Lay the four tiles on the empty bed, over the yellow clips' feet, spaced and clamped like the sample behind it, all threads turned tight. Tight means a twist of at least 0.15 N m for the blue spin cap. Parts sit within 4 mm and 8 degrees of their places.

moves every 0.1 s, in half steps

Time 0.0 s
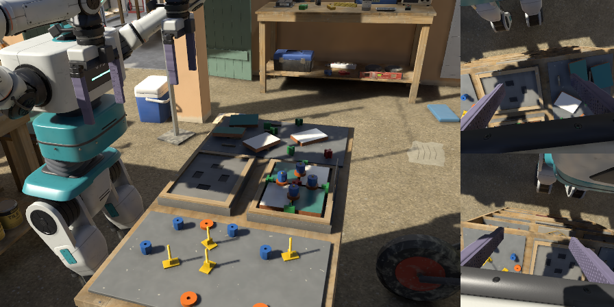C528 R420594491500600500531500595128e378531429 L465592550500600500532500595128e469544623

hold
B500500495
B500500483
B500500474
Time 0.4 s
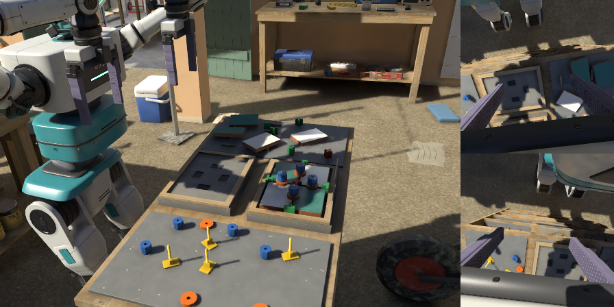C528 R418594490500600500535500594128e376531429 L465592547500600500535500594128e470544621

L499500497 B500500476
B501500486
B506500486
B513500476
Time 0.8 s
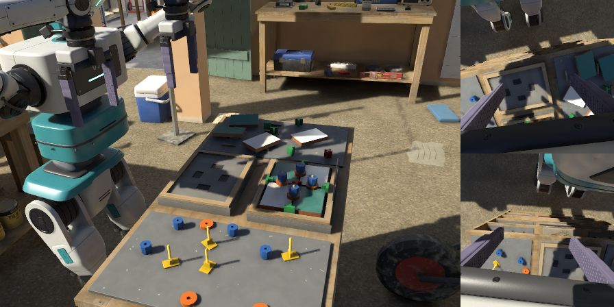C528 R416594487500600500540500592128e369531428 L466592542500600500540500592128e475544614

B516500470
B513500477
hold
L497498505
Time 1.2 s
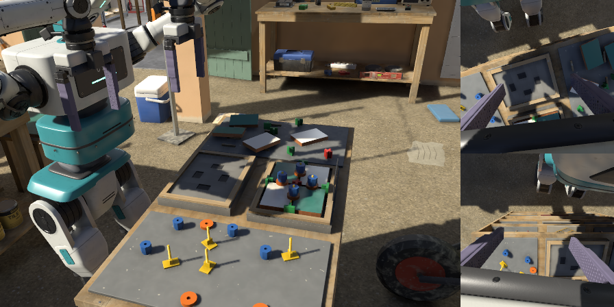C528 R417594482500600500545500589128e366531427 L470592534500600500545500589128e484544605

hold
hold
hold
hold
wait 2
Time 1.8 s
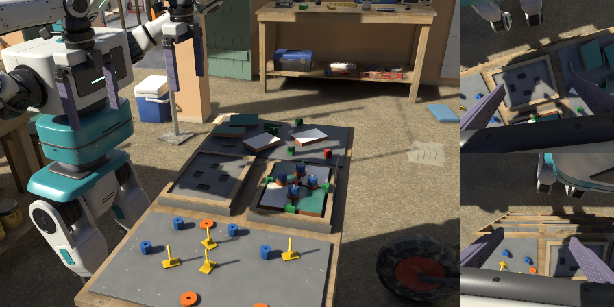C528 R417594483500600500545500589128e366531427 L469592535500600500545500589128e484544606

R501500494500502500500
R502500485498504499500
R503500474498506496500e480502498
R505500464496508495500e470500499
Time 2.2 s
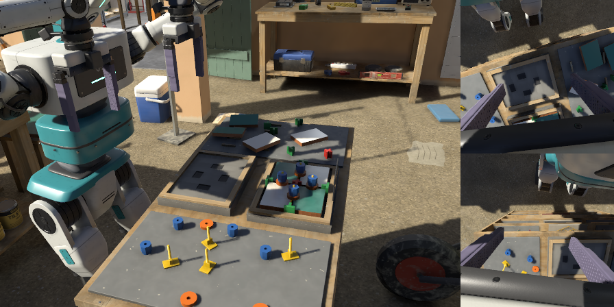C528 R417594479501600499547500588128e364532426 L469592535500600500545500589128e484544606

R504500454494512494500e466502499
R502500445493514496500e461508496
R501500436494516494500e455512494
R498500429494518494500e448516493
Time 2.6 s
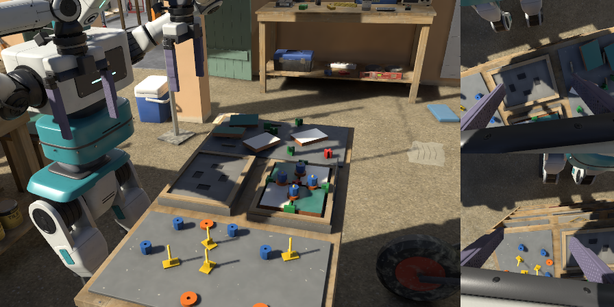C528 R418594470504600495555502584128e355534425 L469592535500600500545500589128e484544606

R491504425494518494500e446520494
R486508420494518494500e443526494
R482510420496518495500e442532492
R477516421498518496500e444538493
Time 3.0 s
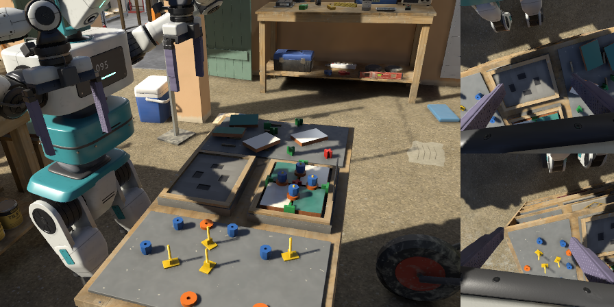C528 R415596450508599491567501574128e343540424 L469592535500600500545500589128e484544606

R474524425499518497500e447544492
R471532430501516498500e452552491
R472538437501512498500e457556491
R476544446503508499500e464560490
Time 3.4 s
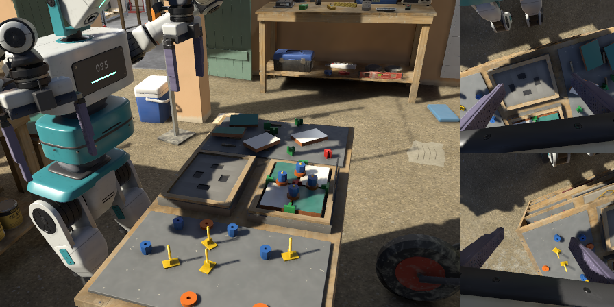C528 R410601437509599492575499567128e332552421 L469592535500600500545500589128e484544606

R479550457504506500500e474564489
R482556467506502501500e485566489
R488560477505498503500e493564489
R496560486505494503500e504562489
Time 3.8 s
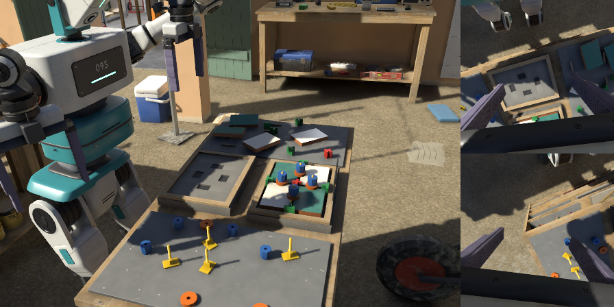C528 R405614428508600497576495565128e328567419 L469592535500600500545500589128e484544606

R503558495504490505500e510558487
R506556501504488505500e518556490
R510554506504486505500e522554490 Le500500500
R517548510502486504500e529546487
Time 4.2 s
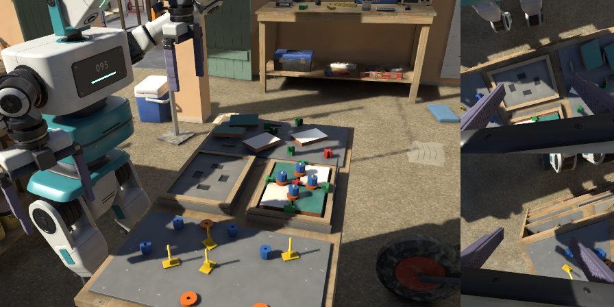C528 R407627428505600502570495571128e332580416 L469592535500600500545500589128e484544606

R520540514500484504500e532542489
R519538516500484504500e536536491
R519534516498484503500e530528492
R518526513498484503500e527522493
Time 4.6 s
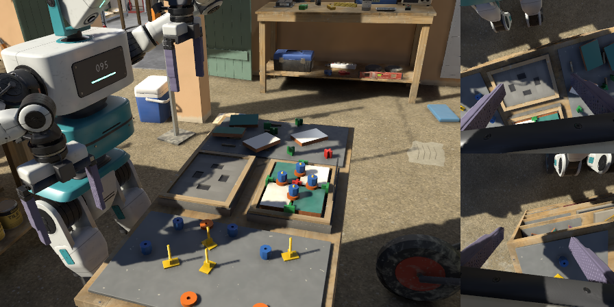C528 R411635431502600502561497579128e339588414 L469592535500600500545500589128e484544606

R515522514499486502500
R515518511497490501500
R511512509497492501500e520510498
R509508505499492502500e511504497
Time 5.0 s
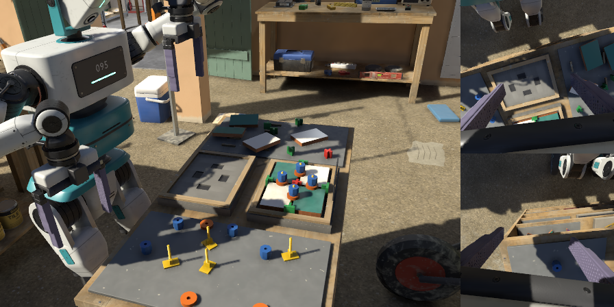C528 R414639433500600500554500584128e344591413 L469592535500600500545500589128e484544606

R505504503e505504499
R502502501e503500499
hold
hold
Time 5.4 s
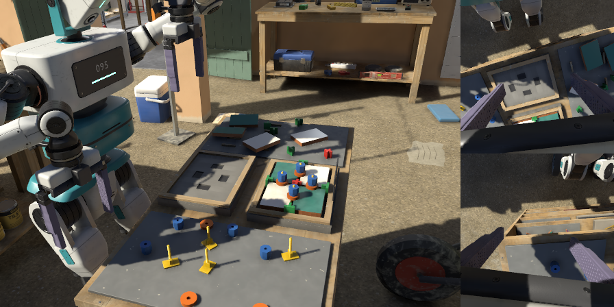C528 R415640433500600500552500585128e345592413 L469592535500600500545500589128e484544606

hold
R521496496500502500460 L515496525500506500500
R547494491500506500460e556522496 L533494554500512500500e496512554
R578494485500508500460e580516494 L551500583500518500500e485514584
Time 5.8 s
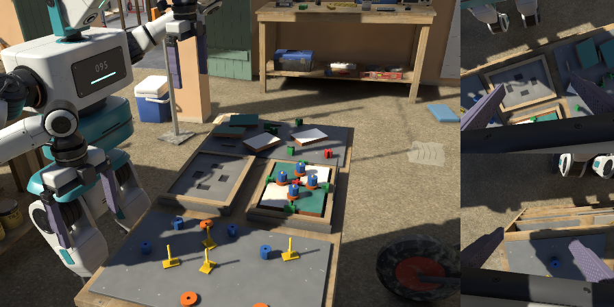C528 R420639432500600501554500584128e351594412 L473591540500600500549500587128e483545612

R597496480498510499500e594500495 L561506601500524500500e482528598
R606500477498512499500e596486498 L566514608500526500500e479544599
R609502476498512499460e591476502 L566524608500526500500e470540594
R605506476498512499460e587478509 L563534606503526499500e466544586
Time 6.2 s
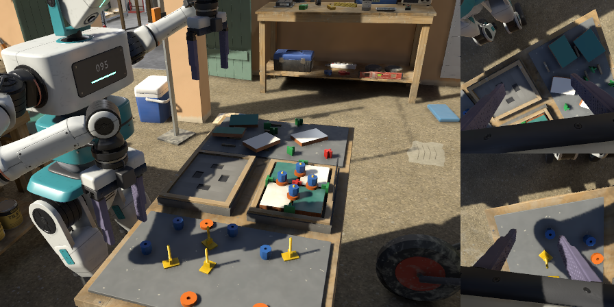C528 R442639428499600501561500579073e372592412 L487594563500600499564501577128e478553634

R599510477499512497460 L562542604503526499500e465548575
R583514481499510497471 L560556600503524499500
R564516486498506499500 L557568593501522498500
R537520492 L551582583501520498500
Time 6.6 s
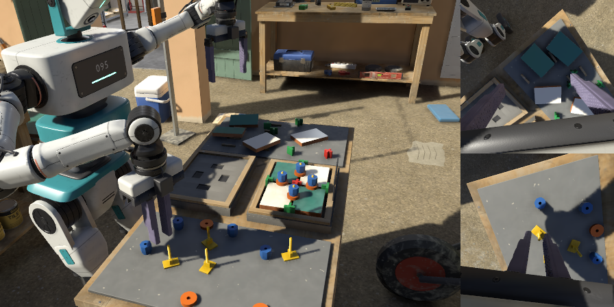C528 R460641423499600500566501575024e388591416 L500606585500600499577501563128e470565649

R516522496499502497500 L543594569501518498500
R504516498 L530598548501512498500
L520594530501508498500
L510574515
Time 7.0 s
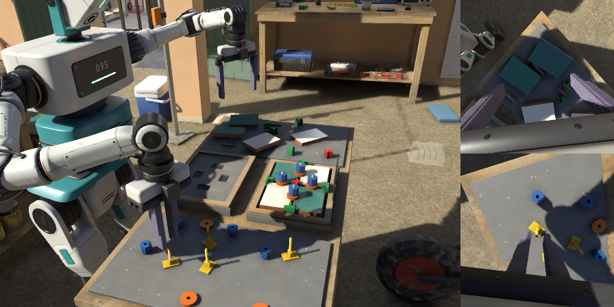C528 R462644423500600500567500574024e389592417 L507627597499600500583501555128e464574656

L504548505
L500522500
L500506500
hold
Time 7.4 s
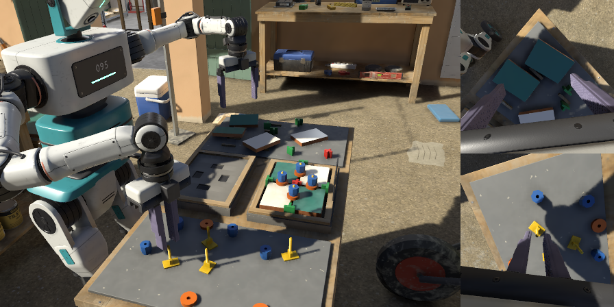C528 R462644423500600500567500574024e389592417 L507633597500600500584500555128e463575657

hold
R500522500500502500500
R498540499500504500500
R498538499
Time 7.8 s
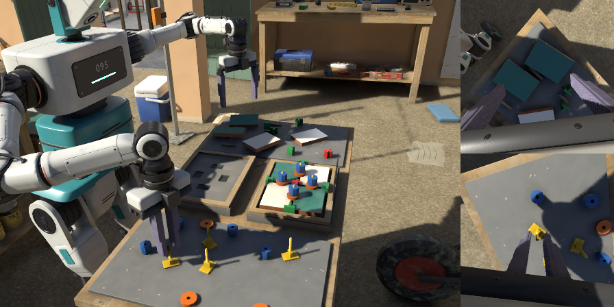C528 R462650423500600500568500573024e388594417 L507633597500600500583500555128e463575657

R500524500
R500516500
R500512500
hold
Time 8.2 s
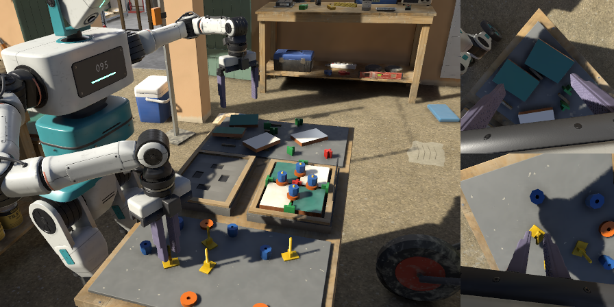C528 R462653423500600500568500573024e388596417 L507633597500600500583500555128e463575657

hold
R500498500500500500476
hold
R500500500
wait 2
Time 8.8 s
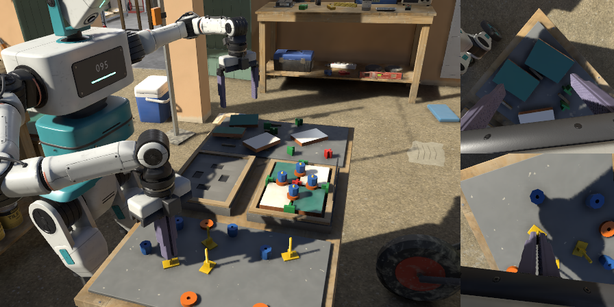C528 R462653423500600500568500573005e388596417 L507633597500600500583500555128e463575657

hold
hold
hold
R502480508498502499500
R506460522498506499500
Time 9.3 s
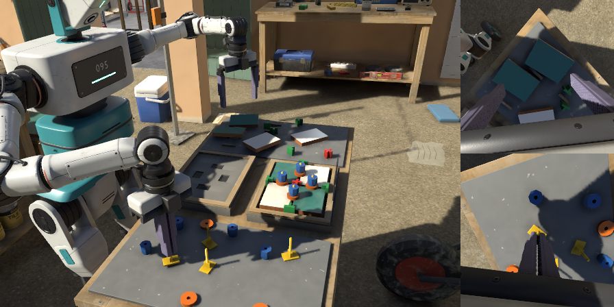C528 R462650424500600499569500572004e388595417 L507633597500600500583500555128e463575657

R513454556498514499500
R520458588498522496500
R523466606496526495500e544480516
R524476614498528496500e551470520
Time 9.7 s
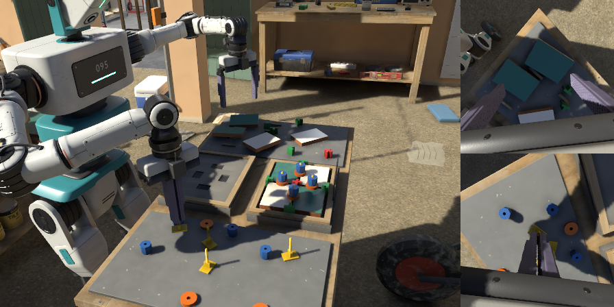C528 R467642444503600496580500560004e395592419 L507633597500600500583500555128e463575657

R525486616498528496500e560470528
R525492619497528498500e567474539
R525496619497530498500e571478549
R525500616496530495500e570484555
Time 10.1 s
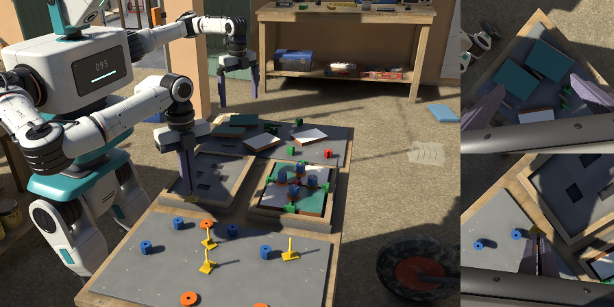C528 R472640470503600492591500541004e410586428 L507633597500600500583500555128e463575657

R524506614498528496500e567482560
R522510608497526498500e566480569
R519516590497522498500e553494564
R513520568498518496500e536504549
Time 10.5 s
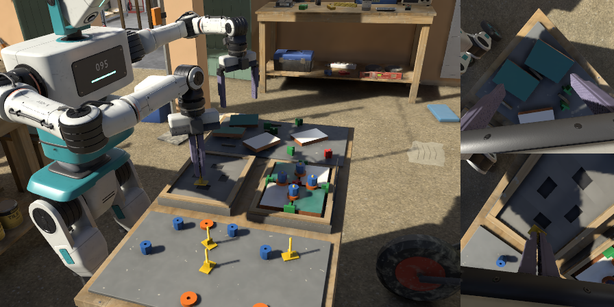C528 R477643491503599488597500523004e424583442 L507633597500600500583500555128e463575657

R507524539
R504524514501504498500
R501516503
R500506500
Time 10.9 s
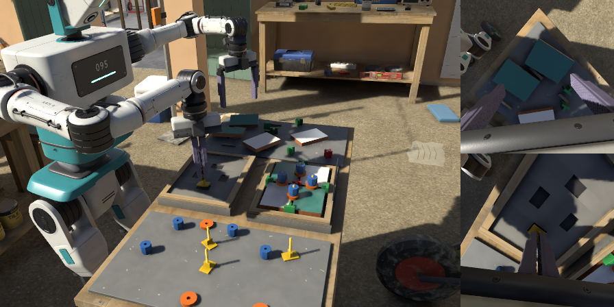C528 R477647495504599488598499520004e426585446 L507633597500600500583500555128e463575657

hold
hold
R500502500501500503500
R500506500501502503500
R500506500499502502500
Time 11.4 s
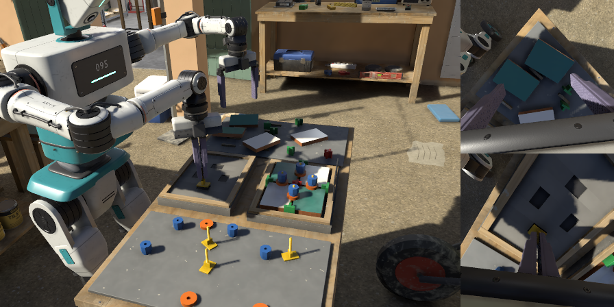C528 R477648495503599488598500520004e426585446 L507633597500600500583500555128e463575657

R500504500
R500504500
R499504502
R499504502
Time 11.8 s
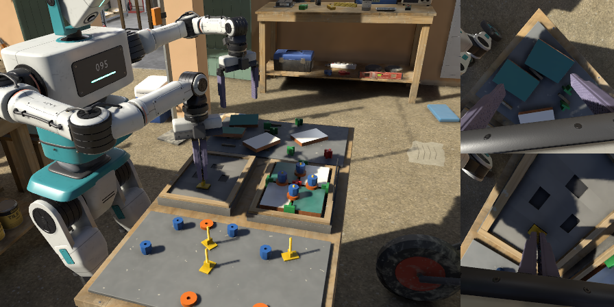C528 R477649495502599487598500519004e427586447 L507633597500600500583500555128e463575657

R499504502502500501500
R500504500506500501500
R502504497512500503500
R503504495516500505500
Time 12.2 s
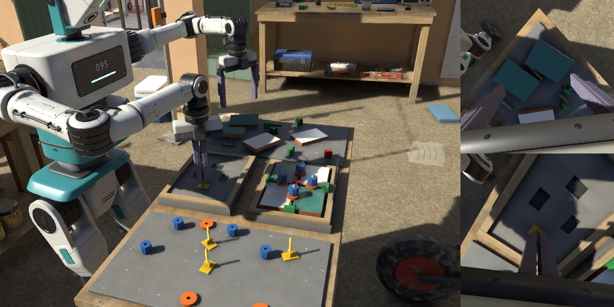C528 R477650495501600492598500519004e425587445 L507633597500600500583500555128e463575657

R501504494516500505500
hold
R501502498503500499500
hold
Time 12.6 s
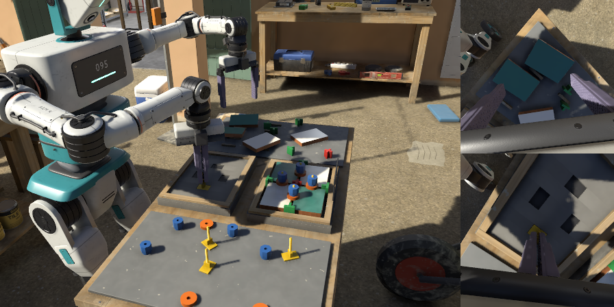C528 R478650494499600500598501519004e424588443 L507633597500600500583500555128e463575657

hold
R500500500500500500514
hold
hold
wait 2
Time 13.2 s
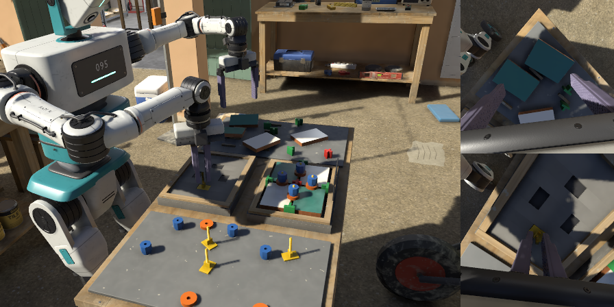C528 R478650494499600500598501519018e424588443 L507633597500600500583500555128e463575657

hold
R500488500
R500464500
R501446491
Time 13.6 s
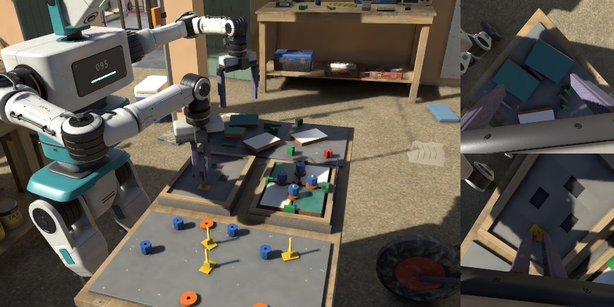C528 R478647494499600500598501519018e424586443 L507633597500600500583500555128e463575657

R503444471
R505452440500502500506
R509464406500504500500
R512476384500504500500
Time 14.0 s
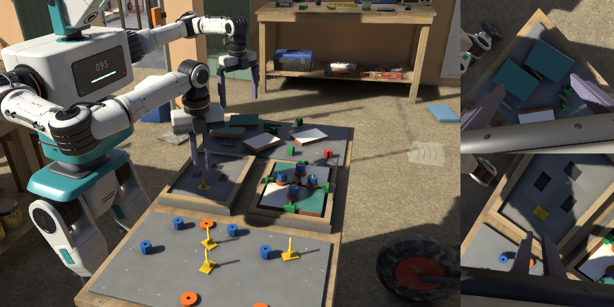C528 R479636481500600500598500518018e420581437 L507633597500600500583500555128e463575657

R513488375500504500500
R514498374500504500500
R513508375500504500500
R512520384498504499500
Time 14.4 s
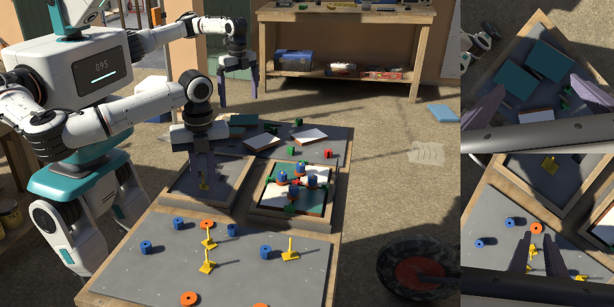C528 R482635454500600501599500515024e412580429 L507633597500600500583500555128e463575657

R509532401498504499500
R506538430
R503538463
R503528488
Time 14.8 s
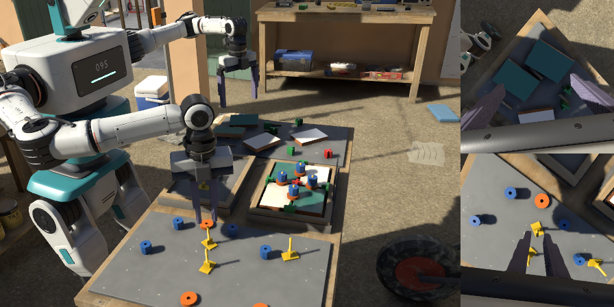C528 R483643438500600501599500513024e409583427 L507633597500600500583500555128e463575657

R502512497
hold
hold
R500522500
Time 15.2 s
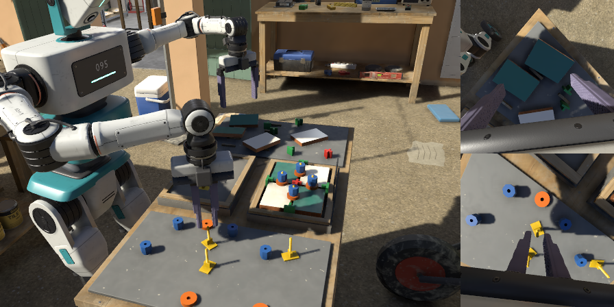C528 R483644437500600500599500513024e409583427 L507633597500600500583500555128e463575657

R500540500
R500540500
R502526501
R501516503
